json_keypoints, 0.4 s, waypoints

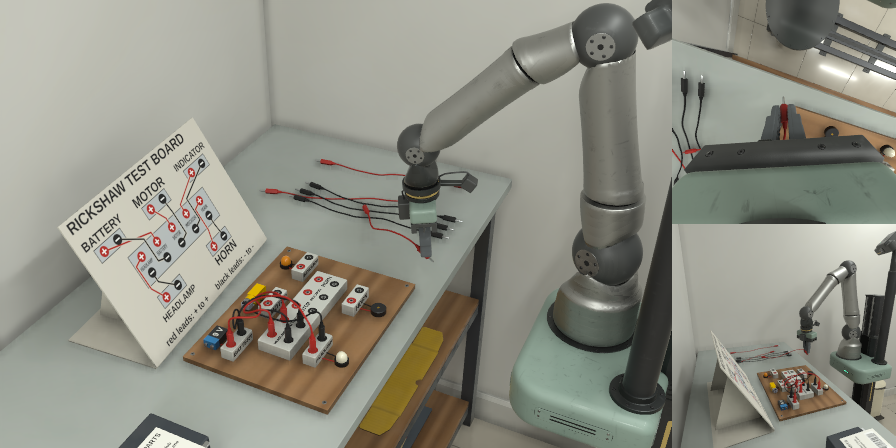R 363 24 93, -9 -4 -100, -40 92 -1, 10. Camera -100 1265 1048, 39 -73 -56, -89 -46 -2
{"arm": {"points": [373.7, 29.7, 212.6, 369.5, 10.4, 93.2, 357.3, 38.2, 93.0]}}

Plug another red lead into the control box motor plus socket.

{"arm": {"points": [453.5, 91.2, 220.2, 486.7, 107.2, 105.6, 473.6, 122.4, 105.7]}}
